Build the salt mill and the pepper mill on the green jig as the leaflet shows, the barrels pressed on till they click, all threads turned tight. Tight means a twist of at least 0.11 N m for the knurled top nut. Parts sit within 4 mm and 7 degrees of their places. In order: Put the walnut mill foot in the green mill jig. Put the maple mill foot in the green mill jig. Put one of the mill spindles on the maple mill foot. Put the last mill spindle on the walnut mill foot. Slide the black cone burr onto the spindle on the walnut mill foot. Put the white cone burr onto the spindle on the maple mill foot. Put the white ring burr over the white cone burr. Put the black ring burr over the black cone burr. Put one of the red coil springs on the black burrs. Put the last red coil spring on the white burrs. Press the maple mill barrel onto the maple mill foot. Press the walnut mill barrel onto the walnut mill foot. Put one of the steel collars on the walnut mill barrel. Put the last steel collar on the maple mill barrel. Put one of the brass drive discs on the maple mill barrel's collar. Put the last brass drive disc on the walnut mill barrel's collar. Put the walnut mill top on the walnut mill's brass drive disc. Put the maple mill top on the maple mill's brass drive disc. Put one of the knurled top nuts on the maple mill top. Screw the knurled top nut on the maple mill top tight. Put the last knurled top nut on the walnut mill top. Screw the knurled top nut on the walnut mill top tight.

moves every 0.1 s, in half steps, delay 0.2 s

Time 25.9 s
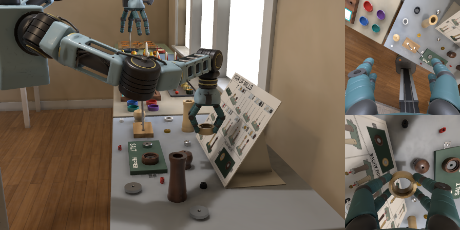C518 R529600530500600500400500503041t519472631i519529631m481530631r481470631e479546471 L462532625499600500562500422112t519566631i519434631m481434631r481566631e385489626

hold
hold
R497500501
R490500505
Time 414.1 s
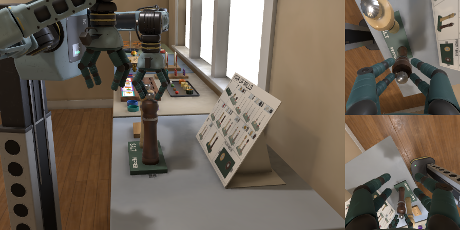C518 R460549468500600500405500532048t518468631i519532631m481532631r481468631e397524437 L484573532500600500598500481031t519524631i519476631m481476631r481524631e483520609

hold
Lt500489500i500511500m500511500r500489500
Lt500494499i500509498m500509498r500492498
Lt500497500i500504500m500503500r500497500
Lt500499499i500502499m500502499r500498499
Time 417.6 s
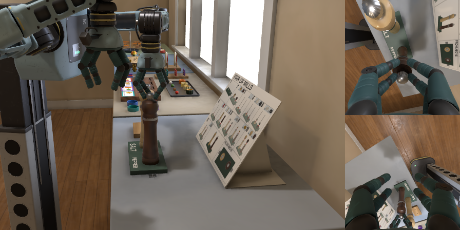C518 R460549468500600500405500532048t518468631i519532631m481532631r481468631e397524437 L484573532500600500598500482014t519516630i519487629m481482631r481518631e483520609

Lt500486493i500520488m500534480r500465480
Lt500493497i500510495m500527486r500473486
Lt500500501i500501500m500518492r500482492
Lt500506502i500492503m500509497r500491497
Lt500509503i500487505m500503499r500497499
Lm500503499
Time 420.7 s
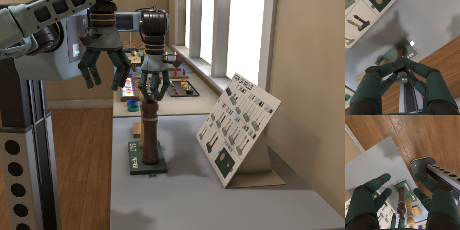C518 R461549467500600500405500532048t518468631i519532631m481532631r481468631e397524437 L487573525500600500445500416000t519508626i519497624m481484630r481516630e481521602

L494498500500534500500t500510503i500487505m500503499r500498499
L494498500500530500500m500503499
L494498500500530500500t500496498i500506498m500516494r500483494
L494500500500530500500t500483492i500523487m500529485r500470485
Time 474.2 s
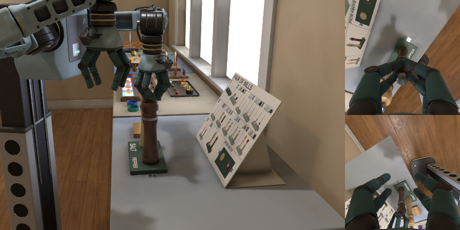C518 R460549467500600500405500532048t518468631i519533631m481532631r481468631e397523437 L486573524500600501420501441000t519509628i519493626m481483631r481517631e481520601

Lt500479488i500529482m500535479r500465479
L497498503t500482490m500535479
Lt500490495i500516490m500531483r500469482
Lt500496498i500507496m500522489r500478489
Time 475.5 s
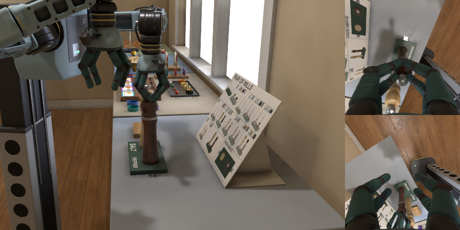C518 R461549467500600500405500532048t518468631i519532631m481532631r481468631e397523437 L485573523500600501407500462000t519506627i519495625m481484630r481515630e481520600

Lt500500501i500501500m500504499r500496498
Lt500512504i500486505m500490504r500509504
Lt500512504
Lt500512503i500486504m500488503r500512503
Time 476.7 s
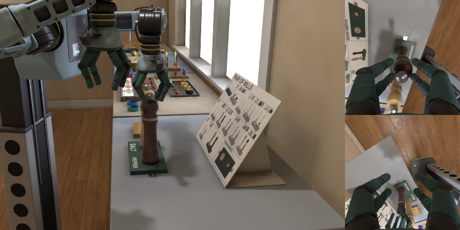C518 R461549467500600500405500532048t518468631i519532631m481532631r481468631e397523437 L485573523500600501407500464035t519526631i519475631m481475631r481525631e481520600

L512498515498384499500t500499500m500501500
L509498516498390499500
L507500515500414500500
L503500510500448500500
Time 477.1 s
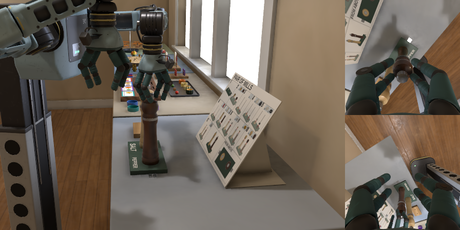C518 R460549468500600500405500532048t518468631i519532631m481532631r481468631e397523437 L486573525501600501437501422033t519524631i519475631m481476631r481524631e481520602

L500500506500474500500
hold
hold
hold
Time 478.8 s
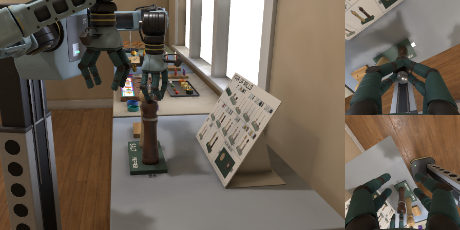C518 R461549468500600500405500532048t518468631i519532631m481532631r481468631e397523437 L487573526500600501464501407000t519507627i519496626m481483630r481517630e481520602

Lt500506502i500492503m500507498r500493498
Lt500508503i500490504m500504499r500496500
Li500491503r500496499
Lt500496498i500505497m500515494r500485494
Lt500485493i500521488m500528486r500472486
Lt500479488i500529481m500536478r500464478
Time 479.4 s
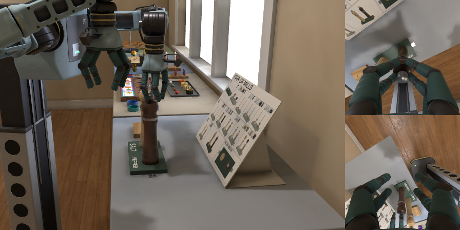C518 R460549468500600500405500532048t518468631i519532631m481532631r481468631e397523437 L487573526500600501464501407011t519514630i519488629m481482631r481518631e481520602

Lt500485492i500522486r500465479
Lt500491495i500514492m500530484r500470484
Lt500497499i500505498m500521491r500479491
Lt500504502i500496502m500512496r500488496
Lt500509503i500489504m500504499r500496499
Lt500508503r500496499
Lt500498499i500502498m500515494r500485494
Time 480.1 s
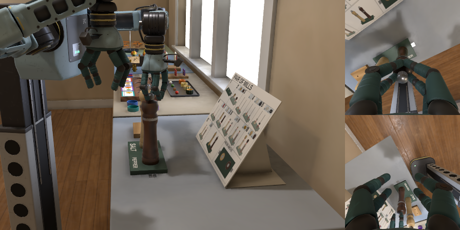C518 R461549468500600500405500532048t518468631i519532631m481532631r481468631e397523437 L487573526500600501464501407000t519509628i519495626m481483631r481517631e481520602

Lt500485493i500520489m500528486r500472486
Lt500479489i500529482m500536478r500464478
Lt500485492i500522487r500465479
Lt500491495i500513492m500530484r500470484
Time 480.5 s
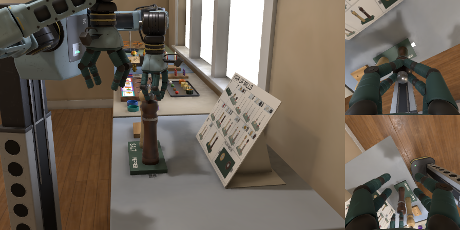C518 R461549467500600500405500532048t518468631i519532631m481532631r481468631e397523437 L487573526500600501464501407000t519507627i519496625m481483631r481517631e481520602

Lt500497499i500504498m500521491r500479491
Lt500504502i500495502m500512496r500488496
Lt500509504i500488505m500504499r500496499
Lr500496499
Lt500498499i500502499m500515494r500485494
Lt500485493i500520489m500528486r500472486
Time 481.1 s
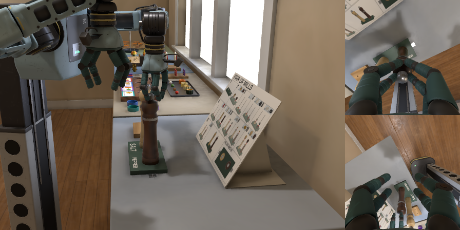C518 R461549468500600500405500532048t518468631i519532631m481532631r481468631e397523437 L487573526500600501464501407007t519513629i519490628m481482631r481518631e481520602

Lt500479488i500529481m500536478r500464478
Lt500485492i500522486r500465479
Lt500491496i500513493m500530484r500470484
Lt500498499i500504498m500521490r500479490
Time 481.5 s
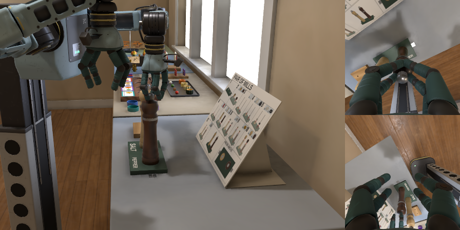C518 R461549467500600500405500532048t518468631i519532631m481532631r481468631e397523437 L487573526500600501464501407000t519507627i519497625m481484631r481516630e481520602

Lt500504502i500495503m500512496r500488496
Lt500509504i500488505m500504499r500496499
Lr500496499
Lt500498499i500502499m500515494r500485494
Lt500485493i500520489m500528486r500472486
Lt500479488i500529481m500536478r500464478
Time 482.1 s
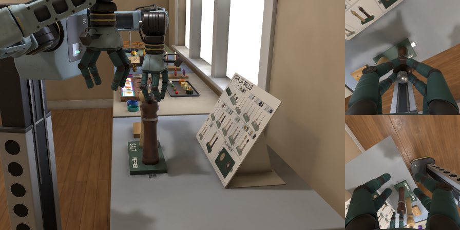C518 R460549468500600500405500532048t518468631i519532631m481532631r481468631e397523437 L487573526500600501464501407012t519515630i519487629m481482631r481518631e481520602

Lt500485492i500522486r500465479
Lt500491496i500513492m500530484r500470484
Lt500498499i500504498m500521490r500479491
Lt500504502i500495503m500512496r500488496
Lt500509503i500488505m500504499r500496499
L497498501500508500500r500496499
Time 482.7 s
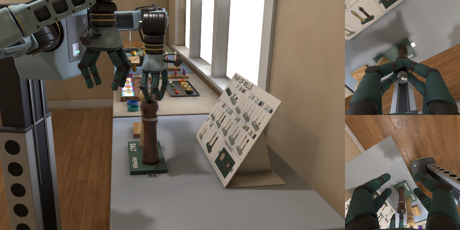C518 R461549468500600500405500532048t518468631i519532631m481532631r481468631e397523437 L487573526500600501464501407000t519508627i519496625m481483631r481517631e481520602

L497498501500516500500t500498499i500502499m500515494r500485494
L496498499500524500500t500485493i500520489m500528486r500472486
L496498499500528500500t500479489i500529481m500536478r500464478
L496498499500530500500t500485492i500522486r500465479
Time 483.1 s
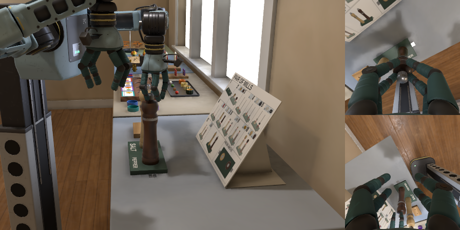C518 R461549468500600500405500532048t518468631i519532631m481532631r481468631e397523437 L487573526500600501457501410000t519509627i519494626m481483631r481517631e481520602

L496498499500530500500t500491496i500514492m500530484r500470484
L494498498500528500500t500498500i500505498m500521491r500479491
L494498500500528500500t500504502i500496502m500512496r500488496
L494498500500530500500t500509504i500488505m500504499r500496499
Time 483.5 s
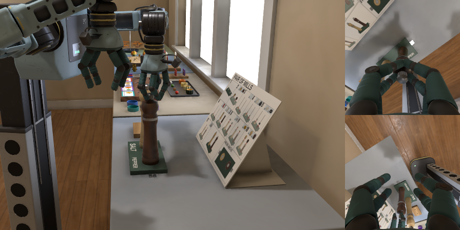C518 R460549468500600500405500532048t518468631i519532631m481532631r481468631e397523437 L487573525500600501443501418000t519507627i519496625m481483631r481517631e481520601

L499500504500494500500i500489504r500496499
Lt500504502i500493503
L501500504
hold
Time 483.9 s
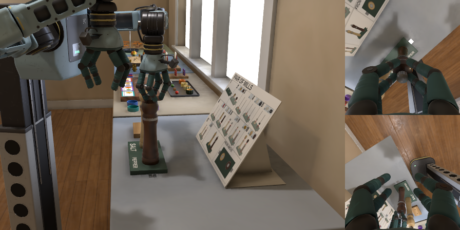C518 R460549467500600500405500532048t518468631i519532631m481532631r481468631e397523437 L487573525500600501438501421012t519515630i519487629m481482631r481518631e481520601

Lt500499499i500501500
Lt500492497i500511496m500515494r500485494
L497500501500502500500t500483492i500524488m500529486r500472486
L497500501500512500500t500479489i500530481m500536478r500464478
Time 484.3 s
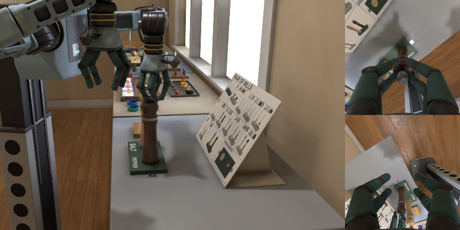C518 R460549468500600500405500532048t518468631i519532631m481532631r481468631e397523437 L487573525500600501442501418012t519514630i519486629m481482631r481518631e481520601

L496498501500522500500t500485492i500522486r500465479
L496498501500528500500t500492496i500513492m500528485r500472485
L494498498500530500500t500498500i500504498m500519492r500481492
L496498499498522499500t500505502i500495502m500510497r500490497
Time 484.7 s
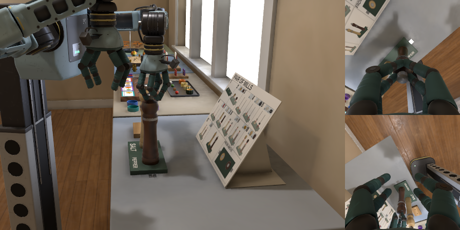C518 R461549468500600500405500532048t518468631i519532631m481532631r481468631e397523437 L487573525500600501437501423000t519507627i519496626m481484631r481517631e481520601

L496498501498514499500t500508503i500489504m500504499r500496499
hold
Lt500496498i500506497m500518493r500482493
Lt500484492i500523487m500531484r500469484
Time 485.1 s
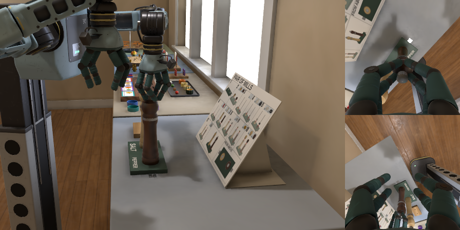C518 R460549468500600500405500532048t518468631i519532631m481532631r481468631e397523437 L486573524500600501428501430006t519513629i519490628m481482631r481518631e481520601

Lt500480489i500529482m500537478r500464478
Lt500486492i500520486m500536478
L499498502500504500500t500493497i500511494m500528486r500473486
L497498501500514500500t500499500i500502499m500519492r500482492
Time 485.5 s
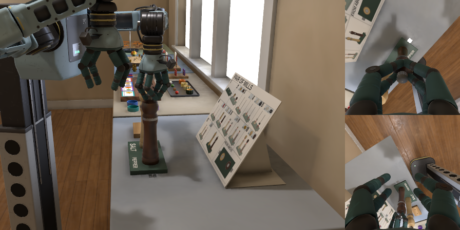C518 R461549468500600500405500532048t518468631i519532631m481532631r481468631e397523437 L486573524500600500428501431000t519507626i519497625m481483631r481517631e481520601

L496498501500522500500t500506503i500493503m500509497r500491497
L496498501500520500500t500509503i500488504m500504498r500496499
Lt500506502i500491503m500506498r500494498
Lt500493497i500509496m500521491r500479491
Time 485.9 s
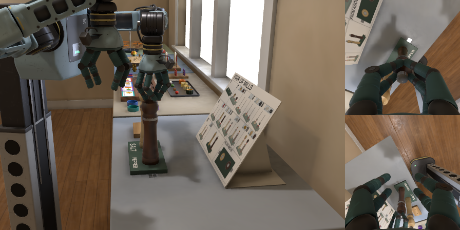C518 R460549468500600500405500532048t518468631i519532631m481532631r481468631e397523437 L486573524500600501423501437004t519512629i519492627m481482631r481518631e481520601

Lt500482491i500525486m500533482r500467482
Lt500480489i500528482m500536478r500464478
Lt500488493i500518488m500534480r500467480
Lt500495498i500509495m500525488r500475488
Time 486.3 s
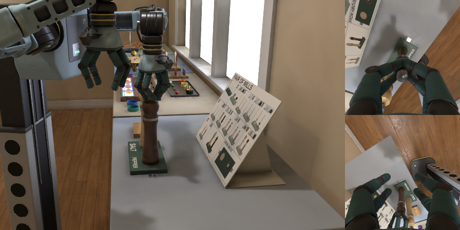C518 R461549468500600500405500532048t518468631i519532631m481532631r481468631e397523437 L486573524500600501421501439000t519507627i519497625m481484631r481516631e481520600

L497498501500506500500t500501501i500499500m500516493r500484494
L496498501500516500500t500507503i500490504m500507498r500494498
L494498500500524500500t500509503i500488505m500504499r500497499
L494498500500530500500t500503501i500496502m500510497r500490497
L494500500500528500500t500490495i500514493m500524489r500476489
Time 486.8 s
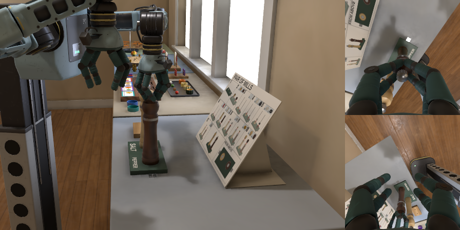C518 R460549468500600500405500532048t518468631i519532631m481532631r481468631e397523437 L486573524500600501417501444007t519513629i519490628m481483631r481517631e481520600

Lt500479489i500529482m500535479r500465479
Lm500535479r500465479
Lt500489495i500516490m500531482r500469482
Lt500496498i500507496m500523489r500477489
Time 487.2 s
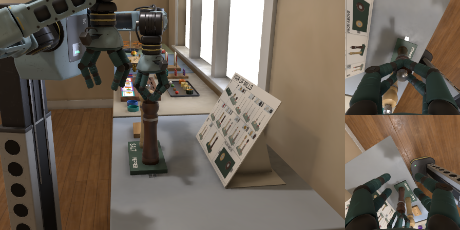C518 R460549468500600500405500532048t518468631i519532631m481532631r481468631e397523437 L485573524500600501411501454000t519507626i519497625m481484630r481515630e481520600

Lt500502502i500498501m500514495r500487495
Lt500508504i500488505m500504499r500497499
Lt500508503i500488504m500503499r500497499
L497498501500510500500t500501500i500498501m500511496r500489496
L496498501500522500500t500488494i500517491m500525488r500475488
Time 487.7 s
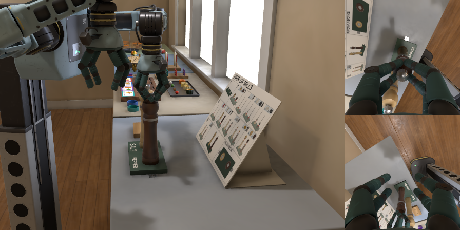C518 R460549468500600500405500532048t518468631i519532631m481532631r481468631e397523437 L485573524500600501411501454009t519514630i519489628m481483631r481517631e481520600

L496498501500526500500t500479489i500530482m500535479r500465479
Li500524484
L495498502500510500500t500490495i500515491m500530483r500470483
L497498501t500495498i500507496m500511494r500488494
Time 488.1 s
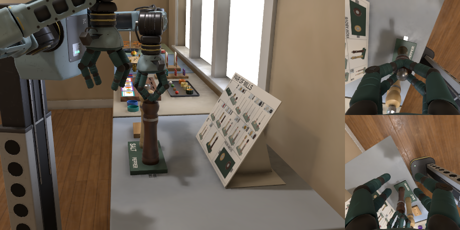C518 R461549468500600500405500532048t518468631i519532631m481532631r481468631e397523437 L485573523500600501407501463000t519507626i519497625m481486630r481515630e481520600

Lt500502501i500498501m500502499r500498499
Lt500510504i500487506m500492504r500509504
Lt500501501i500500501m500505499r500496499
Lt500492497i500512495m500515493r500485493
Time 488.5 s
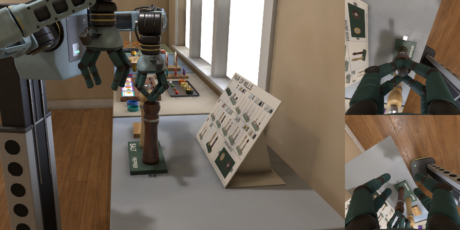C518 R460549467500600500405500532048t518468631i519532631m481532631r481468631e397523437 L485573523500600501406500466000t519509627i519495625m481494627r481506627e481520600

Lt500493497i500510495m500511495r500489495
Lt500506502i500494502m500495501r500504501
Lt500515503i500482504m500483503r500516503
Lt500515503i500480504m500481503r500518503
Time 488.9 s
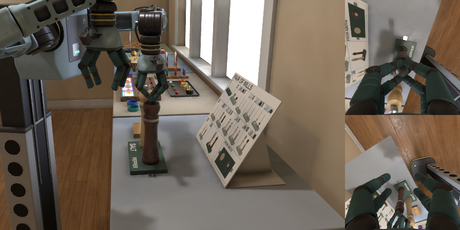C518 R461549468500600500405500532048t518468631i519532631m481532631r481468631e397523437 L485573523500600501406500466000t519510628i519495626m481494628r481507628e481520600

Li500481504m500483503
Li500492502m500488502r500507501
Li500498501m500496501
Li500501500m500500499
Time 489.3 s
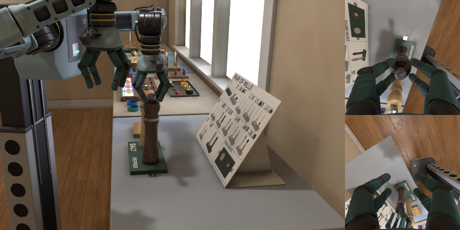C518 R460549467500600500405500532048t518468631i519533631m481532631r481468631e397523437 L485573523500600501406501466032t519524631i519476631m481477631r481523631e481520600

L501498504500482500500m500502499
L504498506500456500500
L509498510498418499500m500501500
L513498513499388497500
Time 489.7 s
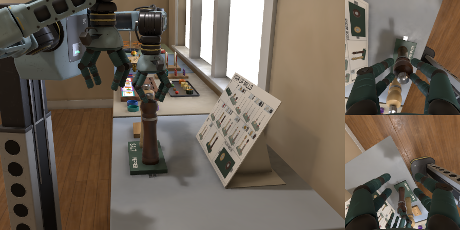C518 R460549468500600500405500532048t518468631i519532631m481532631r481468631e397523437 L485573523500600501408500462033t519524631i519475631m481475631r481524631e481520600

L511498517499384497500
L507498515501398498500
L502500511500430500500
hold
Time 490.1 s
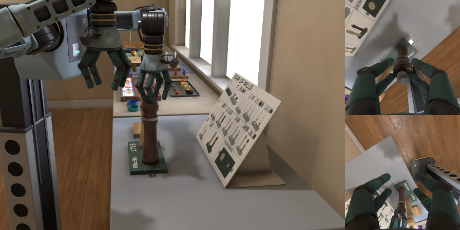C518 R461549468500600500405500532048t518468631i519532631m481532631r481468631e397523437 L487573525501600501443501418033t519524631i519475631m481476631r481524631e481519601

hold
hold
hold
hold
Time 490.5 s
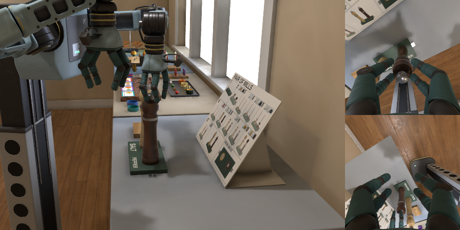C518 R460549467500600500405500532048t518468631i519532631m481532631r481468631e397523437 L487573526500600501463501407033t519524631i519475631m481476631r481524631e481519602

Lt500491500i500510499m500509500r500491500
Lt500496499i500508498m500506499r500494499
Lt500499500i500503500m500501500r500498500
Lt500496500i500504500m500499500r500501500
Lt500497501
Lt500496500i500504500m500499500
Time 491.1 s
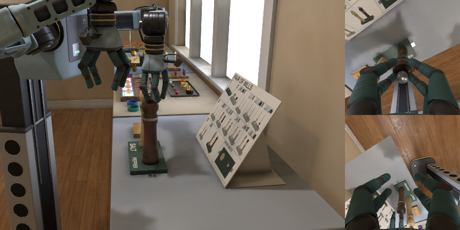C518 R460549468500600500405500532048t518468631i519533631m481532631r481468631e397523437 L487573526500600501463501407022t519520630i519482630m481480631r481519631e481519602

Lt500497500m500501500r500499500
Lt500490496i500514494m500516495r500484495
Lt500498500i500501500m500501500r500498500
Lt500499500i500503499m500504499r500496499
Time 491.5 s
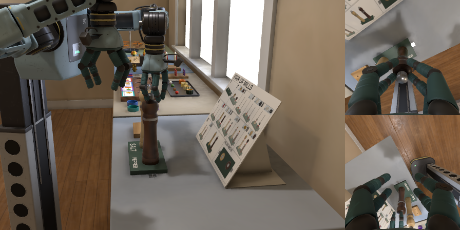C518 R460549468500600500405500532048t518468631i519532631m481532631r481468631e397523437 L487573526500600501463501407009t519513630i519488630m481481630r481518630e481519602

Lt500492497i500512495m500518493r500482493
Lt500482490i500526484m500531484r500469483
Lt500481489i500527482m500534480r500466480
Lt500488494i500518489m500528486r500472485
